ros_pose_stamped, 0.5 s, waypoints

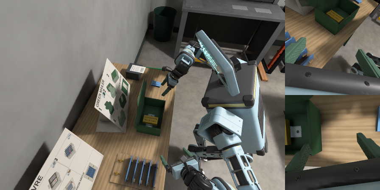R 479 49 969, 39 27 -88, 40 -91 -10, 101. L 260 483 1033, 61 -60 -52, -70 -71 0, 110. Base. Camera 269 843 1833, 27 -59 -76, -90 -44 2
right_pose: {position: {x: 0.4795, y: 0.0490, z: 0.9695}, orientation: {x: -0.952, y: -0.185, z: -0.224, w: 0.098}}
right_gripper: {position: 0.1010}
left_pose: {position: {x: 0.2603, y: 0.4830, z: 1.0331}, orientation: {x: 0.808, y: -0.330, z: 0.451, w: 0.184}}
left_gripper: {position: 0.1100}
base: {forward: 0.0000, left: 0.0000, turn_left: 0.000}

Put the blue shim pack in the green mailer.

right_pose: {position: {x: 0.5393, y: -0.0376, z: 0.9648}, orientation: {x: -0.840, y: -0.416, z: -0.273, w: 0.218}}
left_pose: {position: {x: 0.2604, y: 0.4828, z: 1.0331}, orientation: {x: 0.809, y: -0.330, z: 0.451, w: 0.184}}
